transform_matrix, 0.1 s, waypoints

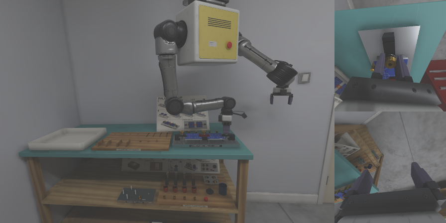R -119 -560 1037, 1 0 -100, -76 -65 -1, 94. L -52 -112 902, 0 0 -100, -66 75 0, 27. Base. Camera -714 638 1228, 87 -45 -20, -47 -88 -4
right matrix: 0.648 -0.761 0.006 -0.119 -0.761 -0.648 0.003 -0.560 0.002 -0.007 -1.000 1.037; gripper: 0.094
left matrix: -0.749 -0.662 0.002 -0.052 -0.662 0.749 0.003 -0.112 -0.003 0.001 -1.000 0.902; gripper: 0.027
base: 0.000 0.000 0.000

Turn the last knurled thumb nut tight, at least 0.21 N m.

right matrix: 0.647 -0.763 0.005 -0.119 -0.763 -0.647 0.005 -0.560 0.000 -0.007 -1.000 1.037
left matrix: -0.910 -0.414 0.002 -0.053 -0.414 0.910 0.003 -0.112 -0.003 0.001 -1.000 0.902; gripper: 0.037
base: 0.000 0.000 -0.001
